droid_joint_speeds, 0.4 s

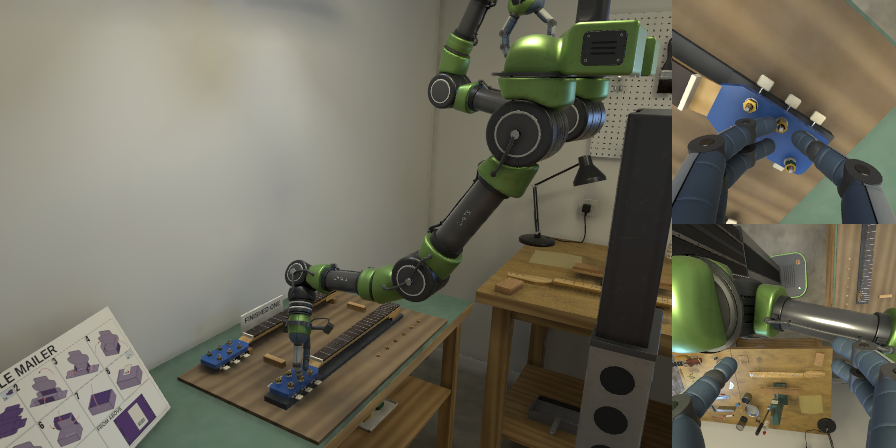R joints 14 93 114 9 104 -9, 222 -274 1747, -17 4 -98, 99 0 -17, 90, tips 0 -54 146, 12 53 147, -12 53 147. L joints -3 26 56 -34 -103 -61, 581 257 948, 0 0 -100, -47 88 0, 14, tips 0 16 146, 12 -15 146, -12 -15 146. Torso joints 836. Base. Camera -156 1220 1672, 53 -81 -27, -84 -55 1

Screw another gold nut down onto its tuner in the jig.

[0.00, 0.00, 0.00, 0.00, 0.00, 0.00, 0.29, 0.000, 0.000, 0.000, 0.000, 0.000, 0.000, 0.000, 0.000, 0.000, 0.16, 0.39, -0.77, 0.85, -0.25, 1.58, 0.90, 0.000, 0.003, 0.000, 0.000, 0.004, 0.000, 0.000, 0.003, -0.001, 0.000, 0.000, 0.000, 0.000]
